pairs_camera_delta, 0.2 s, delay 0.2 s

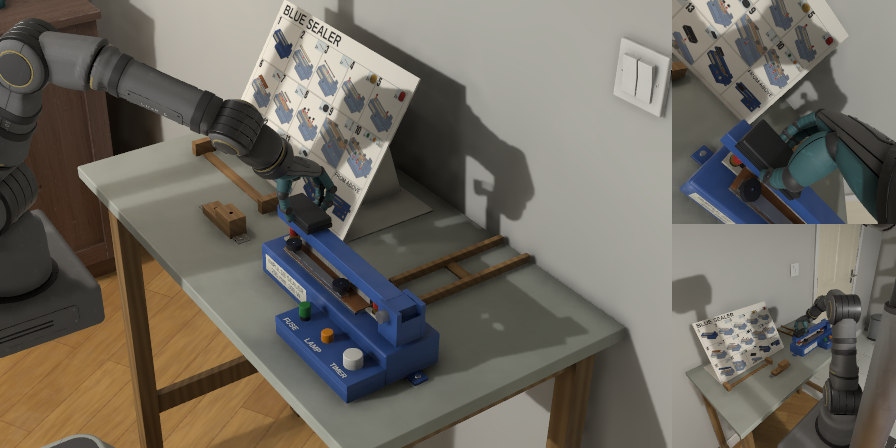R -48 -22 1696, 6 83 55, 83 -35 43, 38, tips 15 14 104, 18 64 105, 3 65 105. Base. Camera 1018, 0 -84 -54

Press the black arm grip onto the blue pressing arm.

position x=+0 y=+3 z=-2 grip=-15 thumb thumb_x=+0 thumb_y=+28 thumb_z=-8 index index_x=-1 index_y=-18 index_z=-4 middle middle_x=+0 middle_y=-10 middle_z=-3 | base forward=+0 left=+0 turn_left=+0.0
